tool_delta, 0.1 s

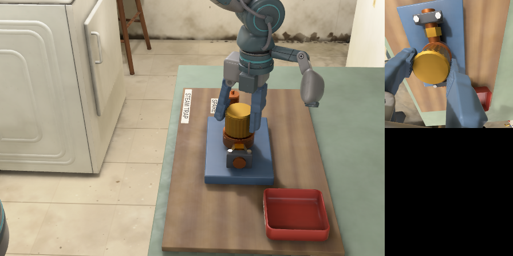R 114 594 870, 0 100 0, 89 0 -46, 61. Base. Camera 691, -1 57 82, 100 2 0

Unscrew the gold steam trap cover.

R511497500501500454491 B500500500
